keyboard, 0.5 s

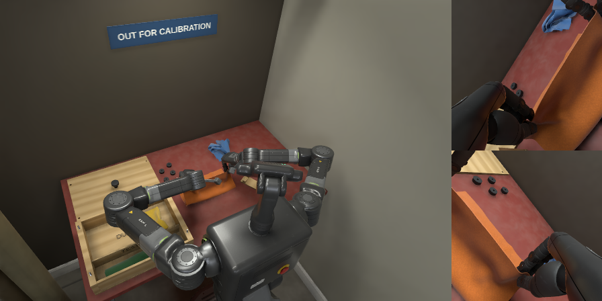R 102 1081 974, 0 99 11, -74 -7 67, 0, tips 14 38 126, 24 49 125, 6 50 127, -10 43 56, -22 41 51. L -81 1080 857, -19 98 4, 16 7 -98, 0, tips 17 -41 125, 25 -51 126, 5 -47 126, -10 -43 56, -22 -42 51. Base. Camera 2026, 6 69 72, 100 -9 0

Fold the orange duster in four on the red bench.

R> a14 f19 w25 k3 l2 L> a14 f19 w27 k3 l1
